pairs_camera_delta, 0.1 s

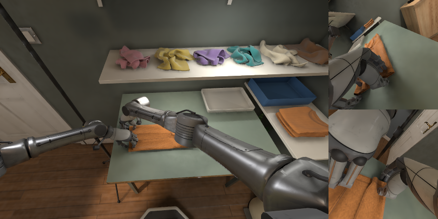R -215 119 891, 7 65 76, -100 0 9, 27, tips 15 29 134, 25 72 135, 6 72 135, -11 73 132. L -199 207 814, 12 63 77, -98 18 1, 27, tips 15 -29 134, 24 -72 135, 7 -72 135, -11 -73 131. Base. Camera 1574, 0 -65 -76

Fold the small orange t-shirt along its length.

R: position x=+2 y=+1 z=+1 rotation rx=-0.1 ry=+0.1 rz=-0.1 grip=-7 thumb thumb_x=+1 thumb_y=+4 thumb_z=+0 index index_x=+0 index_y=-4 index_z=+0 middle middle_x=+0 middle_y=-5 middle_z=+0 ring ring_x=+0 ring_y=-6 ring_z=+0 | L: position x=+2 y=+1 z=+2 rotation rx=+0.0 ry=+0.1 rz=-0.1 grip=-17 thumb thumb_x=+1 thumb_y=-5 thumb_z=+0 index index_x=+0 index_y=+4 index_z=+0 middle middle_x=+0 middle_y=+4 middle_z=+0 ring ring_x=+0 ring_y=+5 ring_z=+0 | base forward=+0 left=+0 turn_left=+0.0
